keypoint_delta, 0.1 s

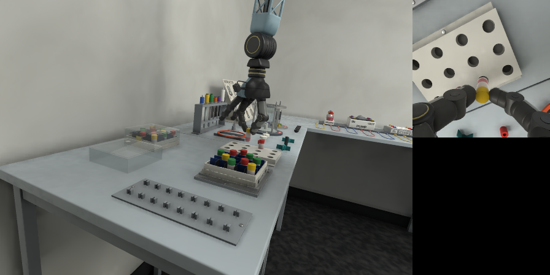R 172 144 815, 0 100 0, -57 0 82, 15, tips 0 -19 175, 30 127 155, 0 20 176, -30 127 155. Camera 235, 2 23 97, 100 -9 0

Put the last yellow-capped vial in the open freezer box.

R477478459494500513507500486t500503499i500500500m500495498r500500500
